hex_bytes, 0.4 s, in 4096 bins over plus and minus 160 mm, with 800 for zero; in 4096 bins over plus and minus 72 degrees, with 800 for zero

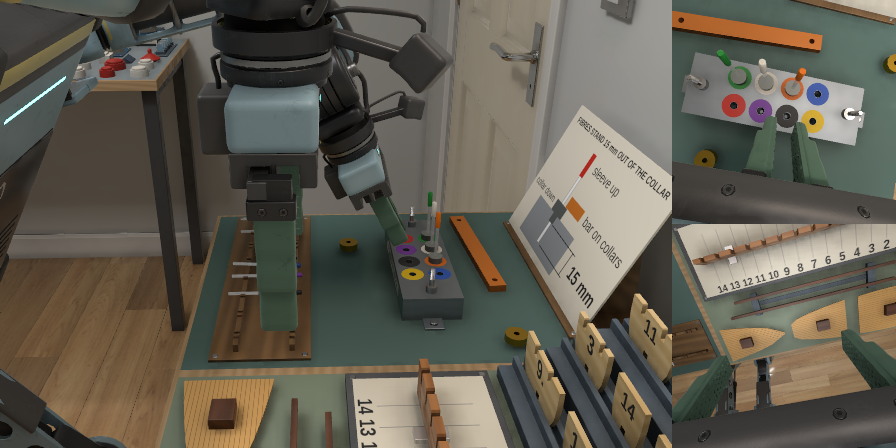R -34 218 389, 0 100 0, 2 0 -100, 110. L 76 388 769, 45 89 5, 3 4 -100, 16. Base. Camera 1303, 0 44 90, 100 0 0

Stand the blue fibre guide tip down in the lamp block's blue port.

80080080080080080000055B7B1685807524836C71800800800
